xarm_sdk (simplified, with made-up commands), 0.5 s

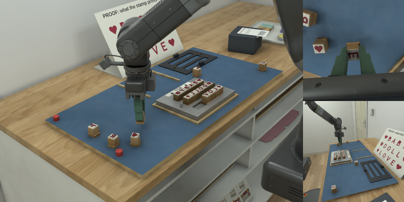R 497 200 68, 0 0 -100, 51 -86 0, 19. Camera -111 864 604, 57 -67 -48, -77 -63 -4
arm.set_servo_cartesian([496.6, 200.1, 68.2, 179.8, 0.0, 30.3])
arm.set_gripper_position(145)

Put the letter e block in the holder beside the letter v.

arm.set_servo_cartesian([475.5, 145.7, 106.3, 179.8, 0.0, -4.7])
arm.set_gripper_position(0)
